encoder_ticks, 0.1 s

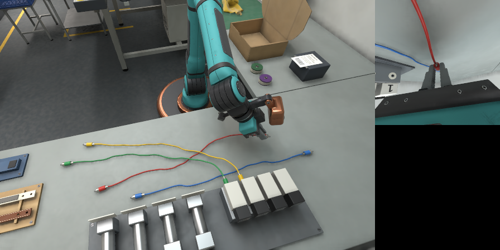R joints -11 0 110 44 65 -91, 639 257 61, 6 65 -76, -100 9 0, 13. Camera 1035 35 625, -60 -6 -80, -7 100 -3
1920,2044,3298,2544,2783,1014,13

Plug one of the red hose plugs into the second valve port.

1922,2027,3314,2543,2693,1116,0
